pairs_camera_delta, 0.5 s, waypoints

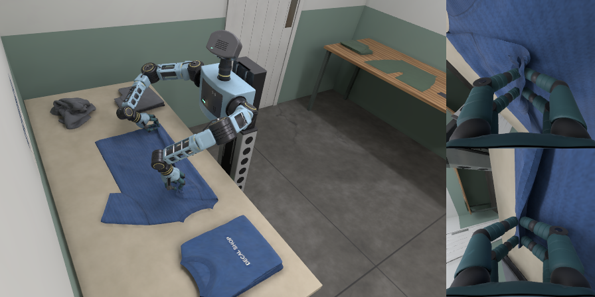R -396 -135 1829, 58 25 78, -60 77 20, 0, tips 19 -10 128, 19 6 128, -19 7 128, -19 -9 129. L -214 173 1483, 25 57 78, -96 23 13, 0, tips 19 10 128, 19 -6 128, -19 -8 128, -19 9 129. Base. Camera 1148, 12 -76 -64

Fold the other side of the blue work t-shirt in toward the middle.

R: position x=-4 y=+1 z=-4 rotation rx=-1.9 ry=-2.4 rz=+2.5 grip=+27 thumb thumb_x=+0 thumb_y=-12 thumb_z=+3 index index_x=+0 index_y=+16 index_z=+4 middle middle_x=+0 middle_y=+14 middle_z=+2 ring ring_x=+0 ring_y=-12 ring_z=+2 | L: position x=-12 y=+3 z=+1 rotation rx=-3.3 ry=-3.5 rz=+3.7 grip=+29 thumb thumb_x=+0 thumb_y=+14 thumb_z=+3 index index_x=+0 index_y=-17 index_z=+3 middle middle_x=+0 middle_y=-16 middle_z=+2 ring ring_x=+0 ring_y=+14 ring_z=+2 | base forward=+0 left=+0 turn_left=+0.0
